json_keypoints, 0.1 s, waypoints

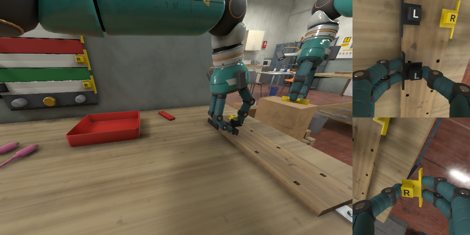R 563 -349 963, -18 20 -96, 66 -70 -27, 24, tips 0 -20 145, 12 22 146, -12 22 146. L 499 -150 912, 7 -27 -96, 26 -92 28, 25, tips 0 21 145, 12 -20 146, -12 -20 146. Base. Head 0 24. Camera 200 0 1057, 91 0 -41, 0 -100 0
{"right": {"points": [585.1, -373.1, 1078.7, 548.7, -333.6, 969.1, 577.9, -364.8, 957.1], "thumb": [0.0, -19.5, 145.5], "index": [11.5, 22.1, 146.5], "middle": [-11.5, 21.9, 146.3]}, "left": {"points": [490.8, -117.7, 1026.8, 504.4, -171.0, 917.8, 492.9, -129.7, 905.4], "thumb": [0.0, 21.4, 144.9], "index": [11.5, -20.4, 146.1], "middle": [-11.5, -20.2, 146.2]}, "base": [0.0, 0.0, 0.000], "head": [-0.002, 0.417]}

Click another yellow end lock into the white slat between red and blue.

{"right": {"points": [585.2, -359.0, 1079.3, 553.3, -324.6, 967.8, 573.2, -345.8, 959.7], "thumb": [0.0, -4.2, 139.2], "index": [11.5, 10.2, 142.6], "middle": [-11.5, 10.1, 142.4]}, "left": {"points": [491.6, -118.6, 1045.0, 503.1, -165.2, 934.0, 495.4, -137.3, 925.6], "thumb": [0.0, 7.4, 139.7], "index": [11.5, -11.3, 143.0], "middle": [-11.5, -9.4, 142.7]}, "base": [0.0, 0.2, 0.000], "head": [-0.005, 0.417]}
